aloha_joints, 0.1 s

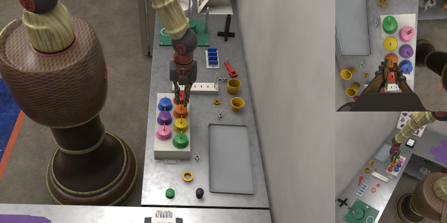R joints 19 19 39 95 1 26 71, 513 -162 152, 0 0 -100, -100 1 0, 13. Torso joints 358. Camera 474 -974 1093, -1 62 -78, 100 1 0
[0.328, 0.329, 0.687, 1.666, 0.010, 0.457, 1.246, 0.10, 0.358]

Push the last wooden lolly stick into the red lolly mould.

[0.276, 0.323, 0.656, 1.647, 0.026, 0.517, 1.285, 0.10, 0.358]
